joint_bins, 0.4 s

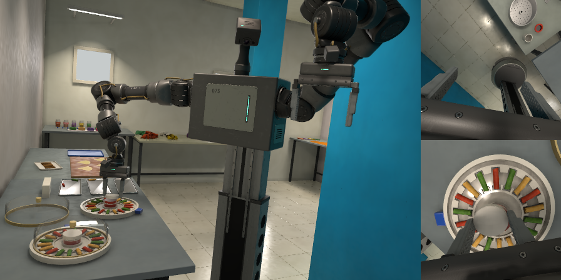R joints 77 78 -121 130 -47 -30 -80, 284 -424 73, 10 6 -99, 48 -88 0, 56. L joints 148 39 -139 97 -80 40 132, 487 402 487, 0 0 -100, 0 -100 0, 110. Torso joints 852. Base. Camera 1261 544 509, -87 -47 -13, -49 87 9

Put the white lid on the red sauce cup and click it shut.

124 141 128 125 140 131 108 107 129 128 129 129 128 128 129 255 128 128 128 128
